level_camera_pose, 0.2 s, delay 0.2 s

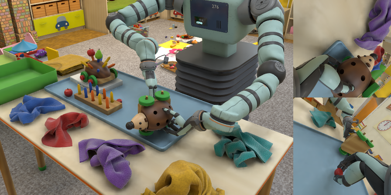R 17 552 1008, 0 100 0, 6 0 -100, 17, tips 13 24 104, 20 54 105, 6 54 105. L 52 522 821, -80 -19 56, 16 -98 -11, 34, tips 14 -7 104, 14 -69 105, 6 -38 53. Base. Camera 609, 0 47 88, 100 1 0
R504638502500600500506500400017t500500500i500500500m500500500 L513630455420481556516402489034t500500500i500500500m500500500 B500500500

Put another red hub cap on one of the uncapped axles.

R508615488499600500507500400002t501510497i499495499m500495498 L513630455420480556516402489018t499471494i502524497
